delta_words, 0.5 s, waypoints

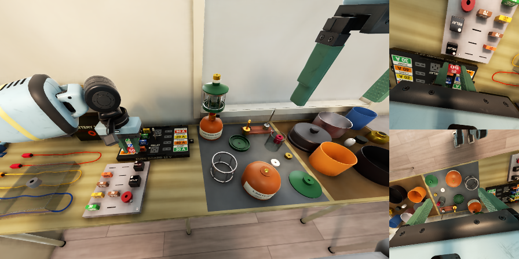R 210 90 172, 0 100 0, -100 0 -8, 110. L -220 358 286, 1 100 0, -100 1 -7, 28. Base. Camera 452, 0 68 73, 100 0 0

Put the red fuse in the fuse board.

R away 1 L right 96 away 80 tipaway 0 close 28 B500500500
